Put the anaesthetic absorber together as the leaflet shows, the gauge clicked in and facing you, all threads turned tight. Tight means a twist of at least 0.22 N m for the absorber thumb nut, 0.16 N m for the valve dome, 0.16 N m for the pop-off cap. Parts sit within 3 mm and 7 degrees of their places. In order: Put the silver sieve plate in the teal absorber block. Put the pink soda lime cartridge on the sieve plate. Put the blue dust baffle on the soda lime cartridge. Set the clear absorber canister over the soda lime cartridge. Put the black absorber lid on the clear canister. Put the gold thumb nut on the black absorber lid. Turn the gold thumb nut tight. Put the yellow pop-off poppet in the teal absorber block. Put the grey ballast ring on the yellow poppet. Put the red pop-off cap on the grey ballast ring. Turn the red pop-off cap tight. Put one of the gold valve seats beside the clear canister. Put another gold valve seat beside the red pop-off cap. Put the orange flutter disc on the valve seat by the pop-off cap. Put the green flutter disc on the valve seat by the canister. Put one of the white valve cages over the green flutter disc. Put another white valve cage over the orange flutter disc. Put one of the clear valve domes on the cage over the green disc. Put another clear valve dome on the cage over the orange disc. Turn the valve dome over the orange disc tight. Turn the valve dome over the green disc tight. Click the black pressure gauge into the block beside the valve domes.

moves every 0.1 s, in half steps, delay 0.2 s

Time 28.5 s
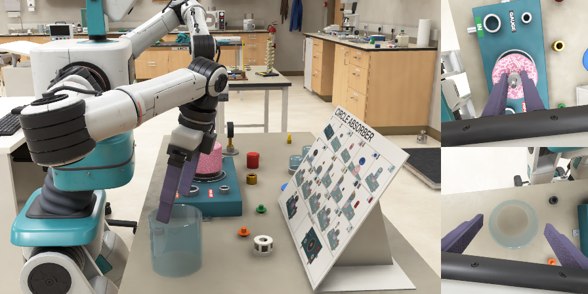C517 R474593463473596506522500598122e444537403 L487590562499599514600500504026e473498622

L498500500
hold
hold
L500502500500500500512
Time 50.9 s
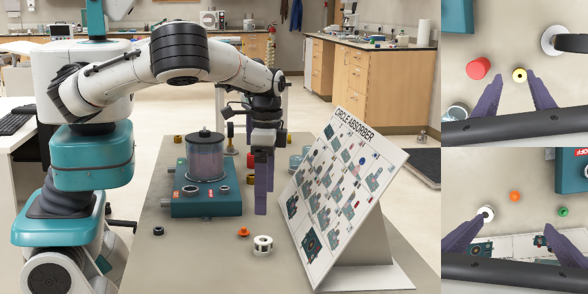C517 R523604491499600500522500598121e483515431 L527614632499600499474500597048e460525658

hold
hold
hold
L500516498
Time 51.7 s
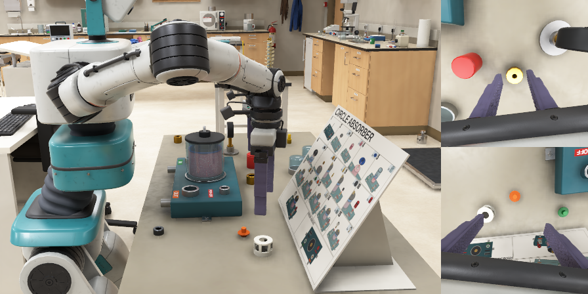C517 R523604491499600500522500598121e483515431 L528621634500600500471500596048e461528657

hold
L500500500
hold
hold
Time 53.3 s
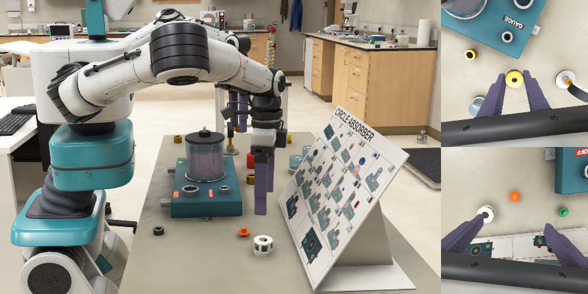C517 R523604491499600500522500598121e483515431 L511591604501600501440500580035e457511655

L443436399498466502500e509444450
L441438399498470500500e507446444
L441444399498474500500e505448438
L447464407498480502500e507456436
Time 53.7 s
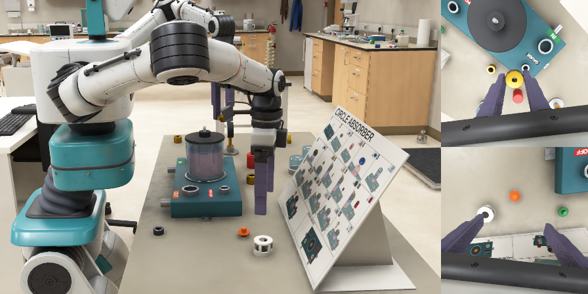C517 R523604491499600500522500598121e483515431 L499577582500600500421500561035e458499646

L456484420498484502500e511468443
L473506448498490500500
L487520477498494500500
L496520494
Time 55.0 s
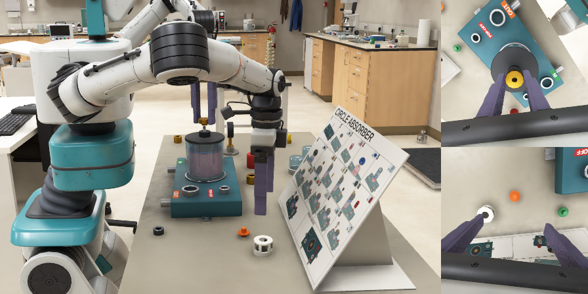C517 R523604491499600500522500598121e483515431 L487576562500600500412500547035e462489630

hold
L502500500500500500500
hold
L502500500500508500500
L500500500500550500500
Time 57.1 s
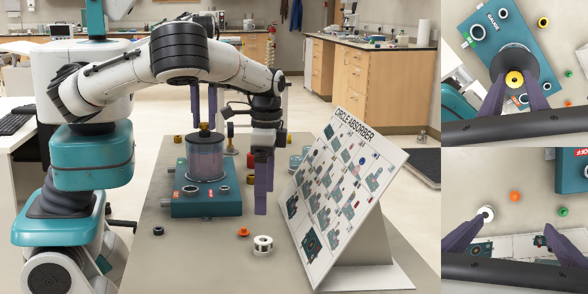C517 R523604491500600500522500598121e483515431 L487579562500600500587500452035e475515636

L500502500500616500500e508524500
L500502500500616500500
L500502500500616500500
L500502500500618500500e506522498
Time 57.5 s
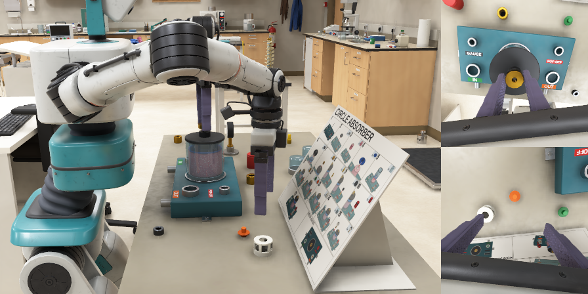C517 R523604491499600500522500598121e483515431 L487579562500600500517500401035e477520636

L500502500500618500500
L500502500500616500500
L500502500500608500510e504516500
L500502500500570500500
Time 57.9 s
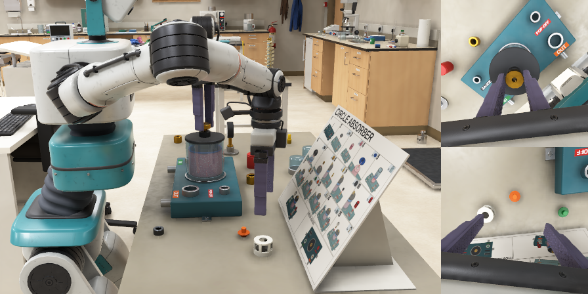C517 R522604491499600500522500598121e483515431 L487579562500600500434500425035e478525635

L500502500500520500500
L500502500500460500500
L500502500500410500500
L500498500500388500500
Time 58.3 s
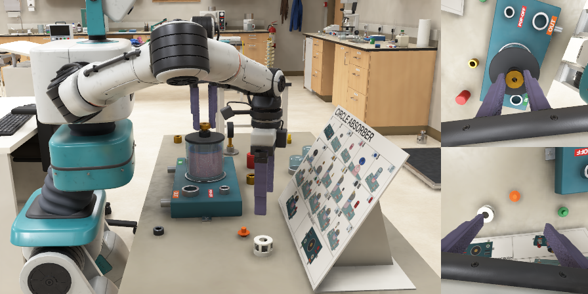C517 R523604491499600500522500598121e483515431 L487579562500600500411500454045e479527635

L500498500500386500500e492472504
L502498500500386500500
L500500500500386500500
L500500500500386500500e492476504
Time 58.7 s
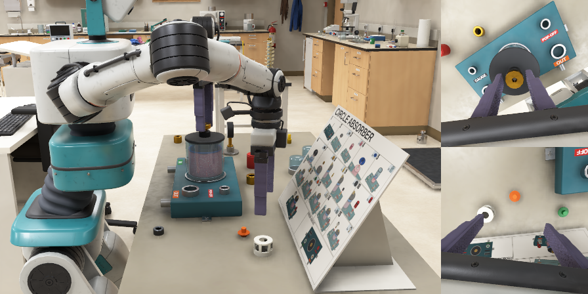C517 R523604491499600500522500598121e483515431 L487579562500600500475500403045e478523635

L500498500500386500500
L500500500500386500500
L500500500500386500500e492478502
L500500500500386500500
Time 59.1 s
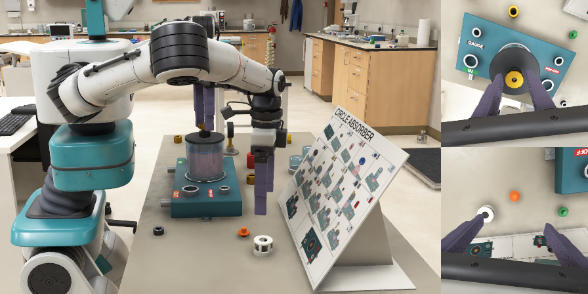C517 R523604491499600500522500598121e483515431 L487579562500600500558500419045e476518636

L498500500500386500500e488470499
L500500500500386500500
L500498500500386500500
L500500500500386500500e488472497
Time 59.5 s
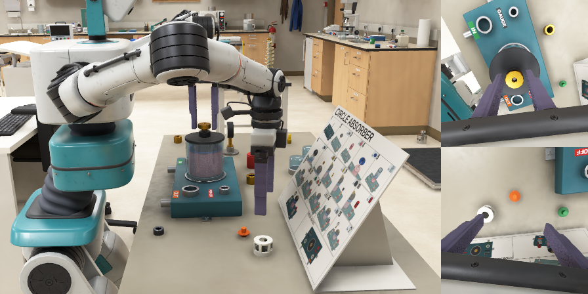C517 R523604491499600500522500598121e483515431 L487579562500600500600500492045e474513636

L500500500500386500500
L500500500500386500500e486470497
L500500500500386500500
L500500500500386500500e484468495
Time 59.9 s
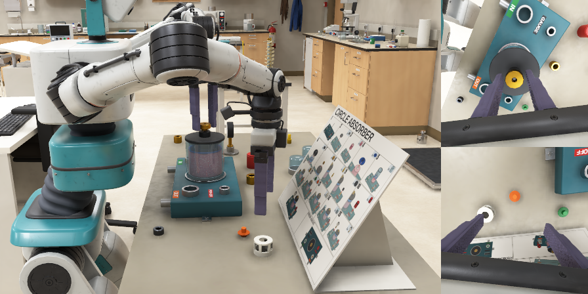C517 R523604491499600500522500598121e483515431 L487579562500600500570499572045e472507635

L500500498498386500500
L500498498498388500500e482468493
L500500500500388500500
L500500500500386500500e481466487
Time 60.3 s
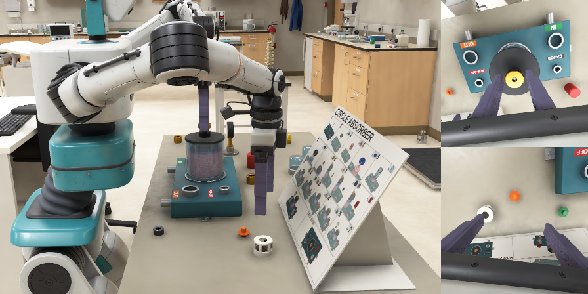C517 R523604491499600500522500598121e483515431 L487579562500600500490500599045e468500634

L500500500500386500500
L500498500500386500500e479464485
L500500500498392500480
L500500500498428500500
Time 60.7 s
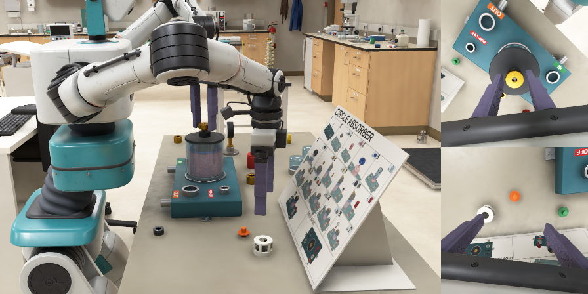C517 R522604491499600500522500598121e483515431 L487579562500600500417500556045e464492631

L500500500500468500500
L500500500500488500500
hold
hold
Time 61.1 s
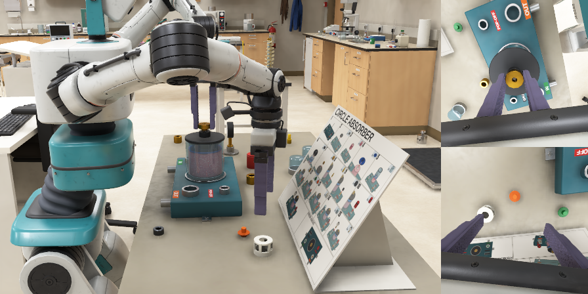C517 R522604491499600500522500598121e483515431 L487579562500600500401500514034e461488629

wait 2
L500500500500550500500e508512504
L500500500500600500500
L500500500500616500500
L502500500500616500500e521534513
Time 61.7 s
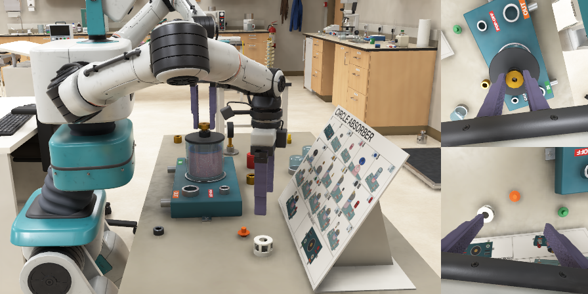C517 R523604491499600500522500598121e483515431 L487579562500600500404500528034e462489629

L502500500500616500500
L500500500500616500500
L500500500500616500500e518532509
L500500500500616500500
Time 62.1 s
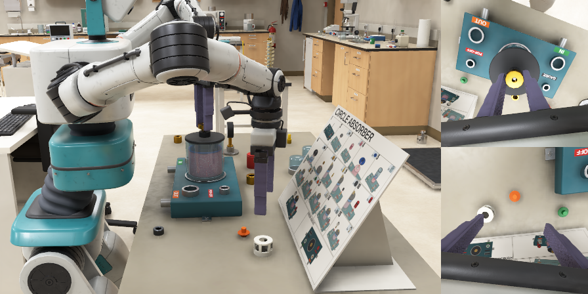C517 R522604491500600500522500598121e483515431 L487579562500600500461500592034e467497633

L500500498500616500500e516530505
L500500498500616500500
L500500498500616500500e514528505
L500500500500616500500
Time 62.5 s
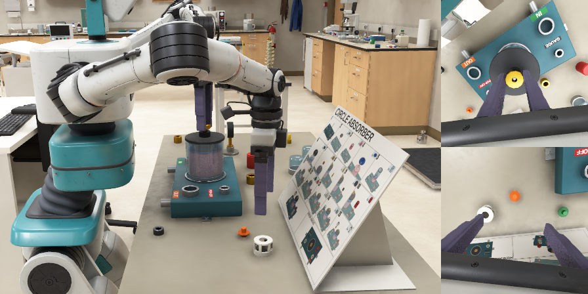C517 R523604491499600500522500598121e483515431 L487579562500600500547500588034e471504635

L500500500500618500500e510524505
L500500500500618500500
L500500500500616500500
L500500500498616500500e508526504
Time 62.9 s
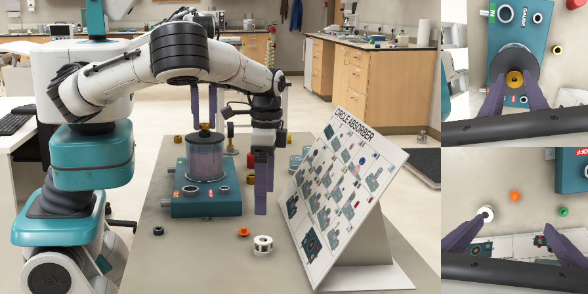C517 R523604491499600500522500598121e483515431 L487579562500600500598500519034e473510636

L500500500498616500500
L500500500500616500500
L500500500500616500500e508522498
L500500500500616500500
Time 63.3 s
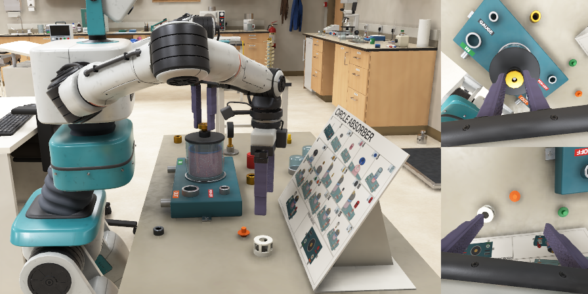C517 R523604491499600500522500598121e483515431 L487579562500600500576500435034e476517636

L500500500500616500500
L500500500500616500500e506520500
L500500500500618500500
L500500500500618500500
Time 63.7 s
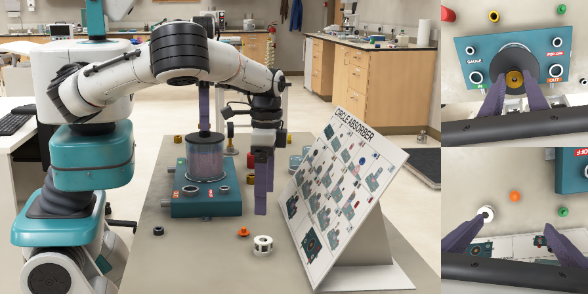C517 R523604491499600500522500598121e483515431 L487579562500600500498500400034e478522635

L500500500498616500500e504520500
L500500500500608500511
L500500500500570500500
L500500500500520502500
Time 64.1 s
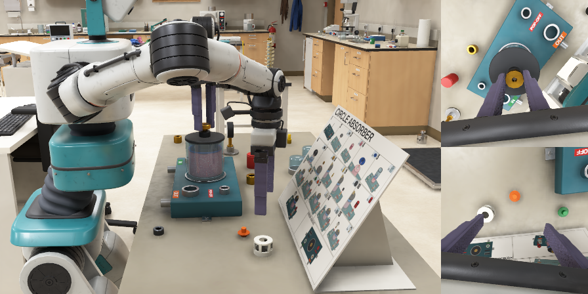C517 R523604491499600500522500598121e483515431 L487579562500600500421500439034e479527635

L500500500500458500500
L500502500500408500500
L500500500500388500500e492474508
L500498500500384500500
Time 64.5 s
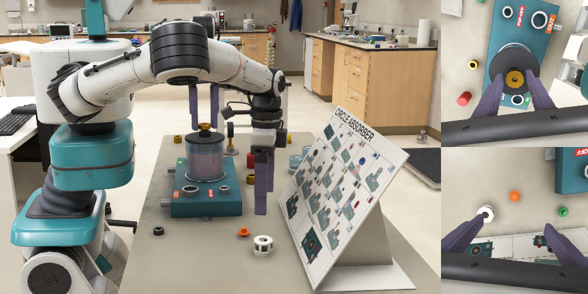C517 R523604491499600500522500598121e483515431 L487579562500600500412500453045e479528635

L500500500500384500500
L500500500500386500500
L500500500500386500500e492474504
L500500500500384500500
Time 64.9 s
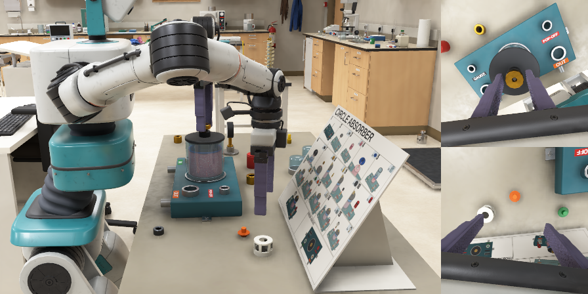C517 R522604491499600500522500598121e483515431 L487579562500600500479500402045e478523635

L500500500500384500500
L500500500500386500500e490474499
L500500500500386500500
L500498500500384500500
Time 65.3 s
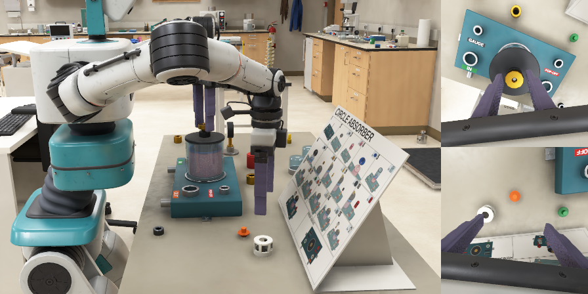C517 R523604491499600500522500598121e483515431 L487579562500600500562500422045e476518636

L500498500500384500500e490472497
L500500500500384500500
L498500500500386500500e488472497
L500500500500386500500
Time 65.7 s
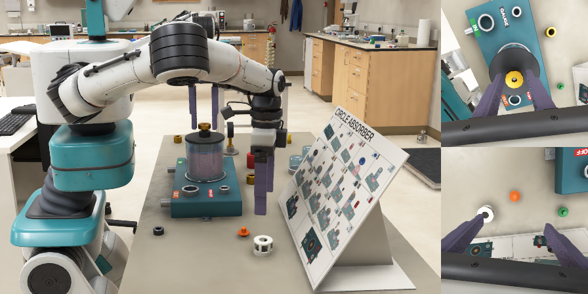C517 R523604491499600500522500598121e483515431 L487579562500600500600500499045e474512636

L500500500500384502500e488470495
L500500500500384502500
L500500500500386500500
L500500500500386500500e482468493
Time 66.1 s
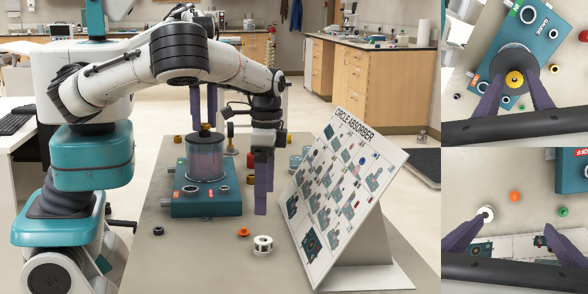C517 R523604491499600500522500598121e483515431 L487579562500600500564500576045e471506635

L500500500500384500500
L500498500500384500500
L500500500500386500500e481464489
L500500500500386500500
